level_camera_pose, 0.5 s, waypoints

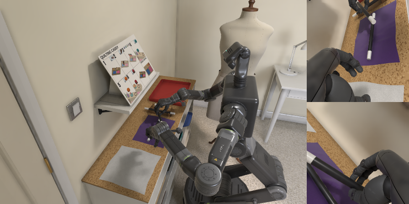R 15 868 1179, -44 90 -7, -88 -44 -17, 12, tips 15 33 124, 24 60 126, 6 60 126, -10 43 56, -22 42 51. L -18 826 851, -16 98 6, 18 9 -98, 44, tips 15 -17 124, 24 -76 126, 6 -76 125, -10 -40 67, -22 -39 59. Base. Camera 961, -2 55 84, 100 3 0
R504717545456590493412456483012t500500500i500500500m500500500r500500500l500500500 L496706463484598506518509402044t500500500i500500500m500500500r500500500l500500500 B500500500

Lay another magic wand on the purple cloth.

R502719528455588513415453524000t501510497i499497499m499495498r500499500l501500501
